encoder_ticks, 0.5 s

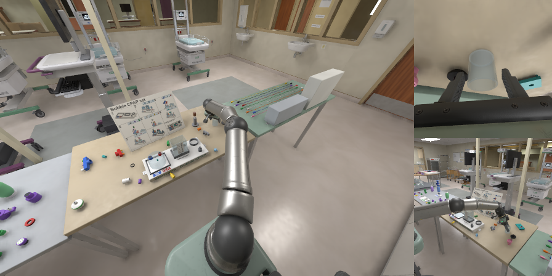R joints 44 73 48 49 -76 56 -117, 725 -414 48, 25 -43 -87, 86 50 0, 64. Torso joints 490. Base. Camera 2 107 705, 61 -38 -69, -52 -85 0
2551,2883,2592,2603,1185,2690,722,64,490,0,0,2048

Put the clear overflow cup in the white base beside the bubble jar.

2549,2890,2588,2598,1184,2685,720,64,490,0,0,2048
